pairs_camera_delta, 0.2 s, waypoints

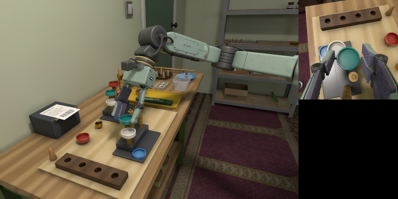R -66 44 561, -31 95 -9, -83 -22 52, 49. Camera 395, -3 -90 -43

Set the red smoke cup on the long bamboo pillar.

position x=-3 y=-18 z=-9 rotation rx=-0.1 ry=+0.2 rz=+0.4
